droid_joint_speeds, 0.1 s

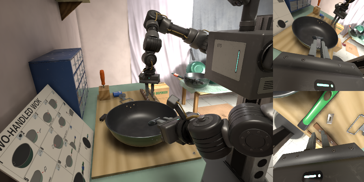R joints 118 18 -126 114 -56 14 -60, 479 -162 92, 0 0 -100, 87 -49 -1, 18. L joints 105 66 -124 102 -5 41 -100, 540 272 173, 19 -91 -36, -96 -25 12, 13. Torso joints 594. Base. Camera 695 733 475, -14 -92 -36, -98 17 -5

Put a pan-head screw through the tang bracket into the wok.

[-0.04, 0.04, -0.03, 0.02, 0.02, -0.06, -0.03, 0.83, -0.21, 0.17, -0.03, -0.26, 0.22, 0.41, -0.43, 1.00, 0.000, 0.000, 0.000, 0.00]
